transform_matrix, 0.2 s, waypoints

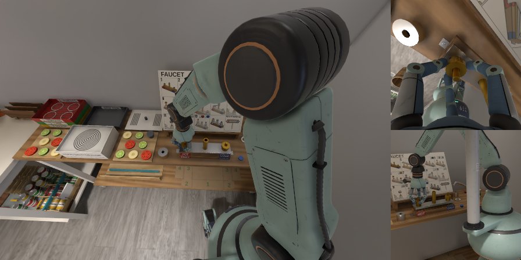R 373 215 85, -1 0 -100, 3 -100 0, 38, tips 0 -27 146, 20 20 146, -25 -6 142. Base. Camera 42 202 689, 56 -7 -82, -12 -99 0
matrix: 1.000 0.030 -0.009 0.373 0.030 -1.000 0.000 0.215 -0.009 -0.001 -1.000 0.085; gripper: 0.038; thumb: 0.000 -0.027 0.146; index: 0.020 0.020 0.146; middle: -0.025 -0.006 0.142
base: 0.000 0.000 0.000

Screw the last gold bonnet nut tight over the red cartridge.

matrix: 1.000 0.030 -0.009 0.374 0.030 -1.000 0.000 0.214 -0.009 0.000 -1.000 0.084; gripper: 0.052; thumb: 0.000 -0.036 0.146; index: 0.028 0.021 0.146; middle: -0.033 0.007 0.144
